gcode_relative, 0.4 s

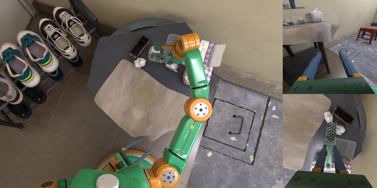R 435 -394 566, 19 5 -98, 81 -57 13, 21. L 175 -169 382, 19 -95 -23, -98 -20 1, 60. Camera 165 -143 1475, 20 -9 -98, -42 -91 0

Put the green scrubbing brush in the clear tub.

T1 G91 G1 X18.4 Y-47.6 Z9.0 A-15.6 B-2.8 C19.0 S0.0
T2 G91 G1 X1.8 Y-4.0 Z-4.9 A0.5 B0.2 C1.3 S60.0
